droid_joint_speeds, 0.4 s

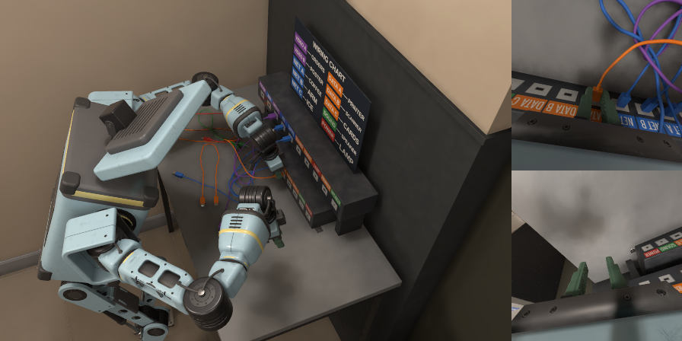R joints 128 47 -92 114 84 -85 68, 516 -203 193, 35 1 -94, 1 100 1, 34. L joints 109 34 -93 95 69 -80 76, 584 178 49, 29 7 -96, -24 97 0, 16. Torso joints 430. Base. Camera 320 -1017 1388, 10 67 -74, 99 -14 1

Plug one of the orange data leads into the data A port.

[-0.01, -0.01, 0.00, -0.02, 0.00, 0.00, -0.01, 0.69, -0.01, -0.03, 0.00, -0.09, -0.05, 0.04, -0.05, 1.00, 0.000, -0.001, 0.000, 0.001]
